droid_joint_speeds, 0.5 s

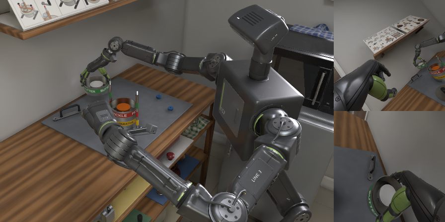R joints 38 62 -9 61 66 -69 -19, 517 -613 117, 0 0 -100, 100 -6 0, 96, tips 15 -18 119, 22 112 122, 4 111 124, -13 108 121, -28 102 103. L joints 78 40 -62 90 128 -39 -45, 542 10 342, 18 -68 -71, -19 68 -71, 23, tips 15 -20 125, 15 -74 125, 6 -43 74, -9 -40 66, -21 -39 60. Torso joints 441. Base. Camera 571 843 933, -23 -80 -56, -97 25 5

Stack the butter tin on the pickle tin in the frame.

[-1.23, 0.19, 1.18, 0.72, 0.46, -0.29, -0.22, 0.00, 0.000, 0.000, 0.000, 0.000, 0.000, 0.000, 0.000, 0.000, 0.000, 0.000, 0.000, 0.000, 0.000, 0.000, 0.000, 0.00, -0.01, 0.00, -0.01, 0.00, -0.01, -0.01, 0.76, 0.000, 0.000, 0.000, 0.000, 0.000, 0.000, 0.000, 0.000, 0.000, 0.000, 0.000, 0.000, 0.000, 0.000, 0.000, 0.001, 0.000, 0.000, 0.000]
